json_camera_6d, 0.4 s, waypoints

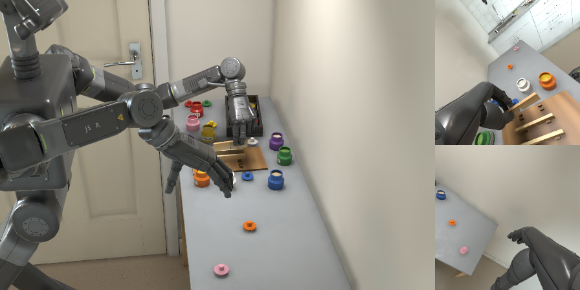R -41 87 1163, 0 85 53, 100 -4 6, 96, tips 15 -12 123, 21 106 124, 4 106 125, -13 107 122, -28 104 102. L 62 -14 1766, 2 88 47, -23 -45 86, 1, tips 15 -39 124, 24 -55 126, 7 -56 125, -10 -42 56, -22 -42 51. Base. Camera 1030, -1 -85 -53
{"right": {"position": [-0.041, 0.087, 1.163], "rotation": [-0.073, -0.532, 0.843, 0.997, -0.043, 0.059], "gripper": 0.096, "thumb": [0.015, -0.012, 0.123], "index": [0.021, 0.106, 0.124], "middle": [0.004, 0.106, 0.125], "ring": [-0.013, 0.107, 0.122], "little": [-0.028, 0.104, 0.102]}, "left": {"position": [0.062, -0.014, 1.766], "rotation": [-0.973, 0.126, -0.191, -0.228, -0.450, 0.863], "gripper": 0.001, "thumb": [0.015, -0.039, 0.124], "index": [0.024, -0.055, 0.126], "middle": [0.007, -0.056, 0.125], "ring": [-0.010, -0.042, 0.056], "little": [-0.022, -0.042, 0.051]}, "base": [0.000, 0.000, 0.000]}

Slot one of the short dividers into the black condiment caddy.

{"right": {"position": [-0.041, 0.086, 1.163], "rotation": [-0.073, -0.532, 0.844, 0.997, -0.043, 0.059], "gripper": 0.096, "thumb": [0.015, -0.012, 0.123], "index": [0.021, 0.106, 0.124], "middle": [0.004, 0.106, 0.125], "ring": [-0.013, 0.107, 0.122], "little": [-0.028, 0.104, 0.102]}, "left": {"position": [0.063, -0.039, 1.796], "rotation": [-0.854, 0.286, -0.435, -0.518, -0.383, 0.764], "gripper": 0.000, "thumb": [0.017, -0.052, 0.120], "index": [0.023, -0.049, 0.122], "middle": [0.006, -0.050, 0.122], "ring": [-0.010, -0.044, 0.055], "little": [-0.021, -0.042, 0.051]}, "base": [0.000, 0.000, 0.000]}
